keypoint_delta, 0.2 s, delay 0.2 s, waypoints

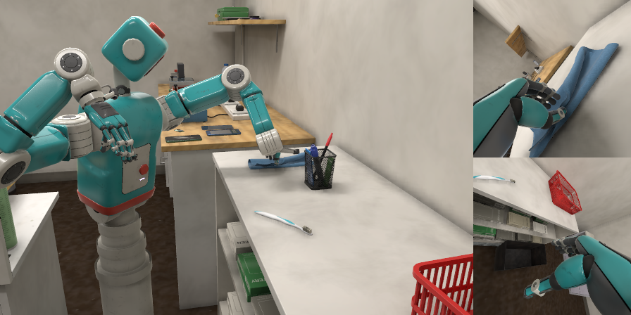R -215 215 680, 0 100 0, 83 0 -56, 63, tips 10 -8 81, 14 69 82, 3 70 83, -8 70 80, -19 69 68. L 120 386 1135, 14 90 40, -6 42 -91, 11, tips 10 -20 82, 14 -42 82, 3 -42 83, -9 -42 81, -18 -43 72. Camera 409, 0 32 95, 100 0 0

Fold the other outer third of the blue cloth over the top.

R501500501499500499499500499 L499490503501506482503505492t500501500i500500500m500499500r500500500l500500500
